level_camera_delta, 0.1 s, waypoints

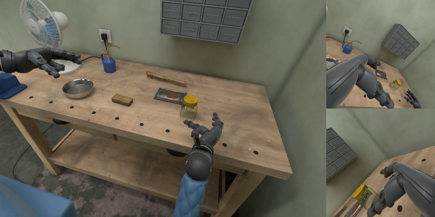R 169 447 472, -26 20 95, 96 -2 27, 96, tips 17 -13 122, 29 106 123, 6 107 125, -18 107 121. L -297 260 505, 94 30 -13, -13 -2 -99, 96, tips 17 13 122, 29 -106 124, 6 -107 125, -13 -40 67. Camera 544, 3 64 77, 100 -5 0

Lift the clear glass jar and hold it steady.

R495515521502503503500t500500500i500500500m500500500r500500500 L500500500500500500500t500500500r500500500
